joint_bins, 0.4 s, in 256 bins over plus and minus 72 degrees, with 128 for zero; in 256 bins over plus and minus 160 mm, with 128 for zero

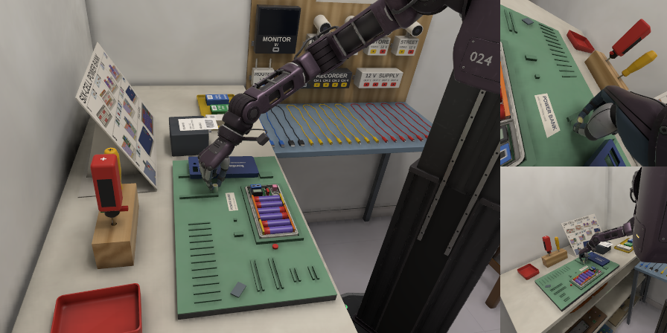R joints -17 49 2 84 55 -33 -7, 370 -439 46, 0 0 -100, 100 -4 0, 2, tips 13 29 104, 13 51 105, 6 37 57, -8 33 51, -17 33 46. Torso joints 871. Base. Camera 871 126 603, -62 -56 -55, -70 71 7

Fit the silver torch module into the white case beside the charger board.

119 131 136 142 123 122 138 0 128 128 128 128 128 128 128 128 126 128 129 126 127 129 126 128 128 128 128
